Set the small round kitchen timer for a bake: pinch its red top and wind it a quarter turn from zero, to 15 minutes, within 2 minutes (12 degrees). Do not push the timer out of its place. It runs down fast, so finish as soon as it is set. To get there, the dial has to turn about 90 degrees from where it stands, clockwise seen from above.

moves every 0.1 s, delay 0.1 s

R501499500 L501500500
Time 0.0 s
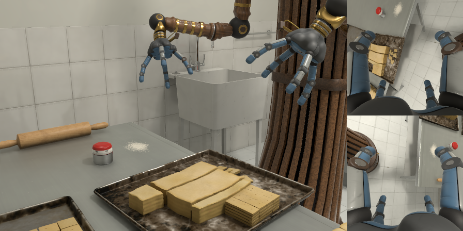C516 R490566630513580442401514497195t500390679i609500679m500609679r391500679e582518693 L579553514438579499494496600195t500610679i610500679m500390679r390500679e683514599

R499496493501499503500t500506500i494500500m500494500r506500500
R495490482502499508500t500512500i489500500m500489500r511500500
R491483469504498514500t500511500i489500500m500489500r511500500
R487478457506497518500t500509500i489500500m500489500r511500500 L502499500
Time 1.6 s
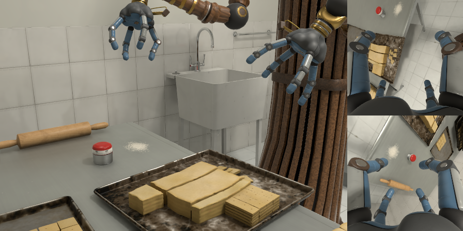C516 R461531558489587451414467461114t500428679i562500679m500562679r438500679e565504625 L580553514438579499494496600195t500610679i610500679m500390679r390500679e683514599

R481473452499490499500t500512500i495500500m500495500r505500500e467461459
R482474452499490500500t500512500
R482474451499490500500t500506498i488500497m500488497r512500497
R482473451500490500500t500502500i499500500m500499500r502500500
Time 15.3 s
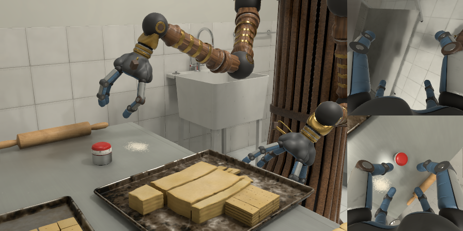C516 R453573517454587483433478571092t500444679i555501678m500555679r445500678e564550584 L580637514438579499494496600195t500610679i610500679m500390679r390500679e683597599

hold
hold
hold
hold
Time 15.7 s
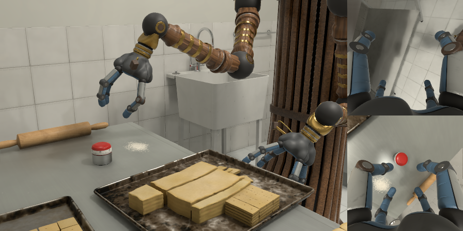C516 R453573517454587483433478571092t500444679i555501678m500555679r445500678e564550584 L580637514438579499494496600195t500610679i610500679m500390679r390500679e683597599

hold
hold
hold
hold
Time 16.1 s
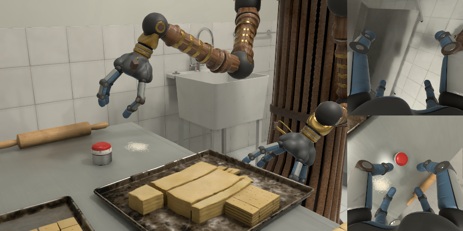C516 R453573517454587483433478571092t500444679i555501678m500555679r445500678e564550584 L580637514438579499494496600195t500610679i610500679m500390679r390500679e683597599

done
